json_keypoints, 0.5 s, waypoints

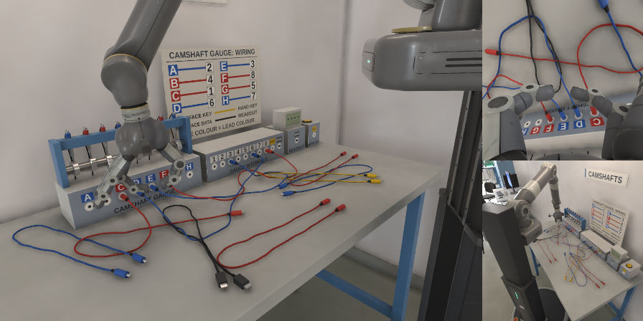R 622 65 946, -6 -9 -99, 84 54 -10, 24, tips 0 -25 158, 30 124 157, 0 23 160, -30 125 157. Base. Camera 230 698 1255, 25 -91 -33, -97 -25 -4
{"arm": {"points": [629.7, 75.5, 1065.4, 603.7, 53.4, 948.3, 640.7, 77.1, 943.9], "thumb": [0.0, -24.9, 157.8], "index": [30.3, 124.2, 157.2], "middle": [0.0, 22.5, 160.0], "ring": [-30.3, 124.8, 156.8]}, "base": [0.0, 0.0, 0.000]}

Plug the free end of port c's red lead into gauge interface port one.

{"arm": {"points": [535.7, 21.3, 1064.4, 508.3, 25.9, 945.6, 550.9, 15.5, 943.5], "thumb": [0.0, -25.1, 158.0], "index": [30.3, 124.4, 157.0], "middle": [0.0, 23.1, 160.0], "ring": [-30.3, 124.0, 157.5]}, "base": [0.2, 0.0, -0.001]}
